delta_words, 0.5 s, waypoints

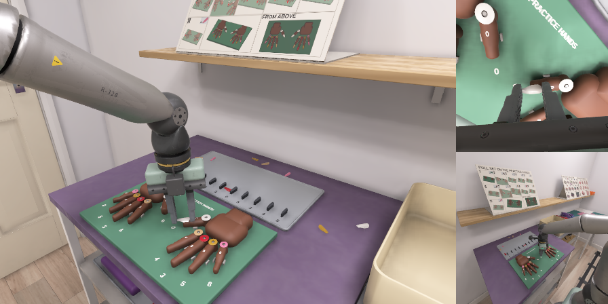R -104 371 484, 5 100 -2, 99 -4 12, 27. Base. Camera 414, -1 42 91, 100 2 0

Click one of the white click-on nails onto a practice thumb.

R right 0 open 8
